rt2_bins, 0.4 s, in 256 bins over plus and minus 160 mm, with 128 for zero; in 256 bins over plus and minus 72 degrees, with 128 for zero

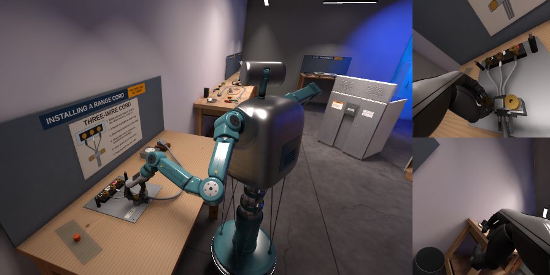R 376 -498 132, 65 2 -76, 76 -16 64, 18, tips 17 23 106, 17 70 108, 6 44 75. L 244 622 60, 0 0 -100, -40 -92 0, 15, tips 15 -32 123, 23 -63 125, 5 -60 124. Base. Camera -473 868 723, 65 -61 -45, -67 -74 4

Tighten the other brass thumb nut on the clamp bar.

0 128 128 128 128 128 128 206 128 128 128 128 128 128 128 128 128 128 129 128 128 128 92 255 128 124 125 128 132 126 128 130 127 128 128 128
